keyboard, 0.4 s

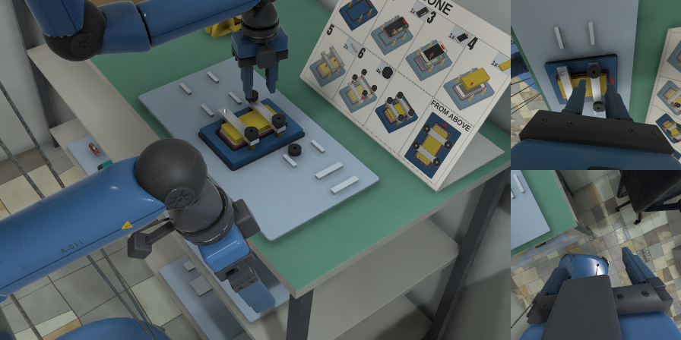R -4 698 499, 35 93 12, 37 -2 -93, 94. L 15 797 1004, 0 100 1, 95 -1 31, 36. Base. Camera 1723, 1 72 70, 100 -1 0

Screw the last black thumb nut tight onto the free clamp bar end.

L> d17 s22 q42
